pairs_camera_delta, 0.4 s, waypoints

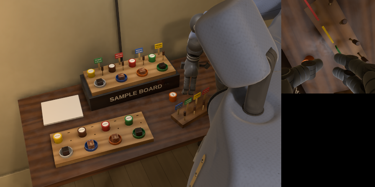R 226 -25 1765, -7 75 66, -1 66 -75, 20, tips 0 -22 177, 15 21 178, -15 20 179. Base. Camera 1298, -4 -75 -66

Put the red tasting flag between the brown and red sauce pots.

position x=+78 y=-24 z=+18 rotation rx=-0.7 ry=-19.6 rz=-15.7 grip=-1 thumb thumb_x=+0 thumb_y=+0 thumb_z=+0 | base forward=+0 left=+0 turn_left=+0.0
